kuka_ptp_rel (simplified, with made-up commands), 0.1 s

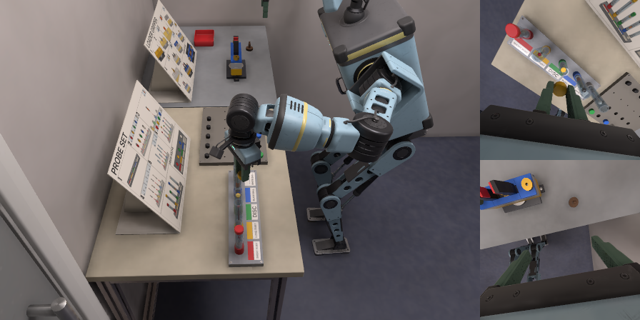R joints 23 110 20 113 114 -96 29, 380 -441 218, 0 0 -100, 0 -100 0, 110. L joints 147 68 -110 79 -80 100 -143, 499 527 179, 0 -1 -100, 46 -89 1, 24. Torso joints 404. Base. Camera 516 1237 935, -1 -71 -70, -100 2 0

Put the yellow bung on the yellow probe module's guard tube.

R: PTP_REL {A1 0.14, A2 0.02, A3 0.05, A4 -0.03, A5 0.07, A6 -0.10, A7 0.00}
L: PTP_REL {A1 -0.08, A2 -0.82, A3 -0.89, A4 -4.65, A5 -0.17, A6 -0.23, A7 -2.68}
L: GRIP(0.0)
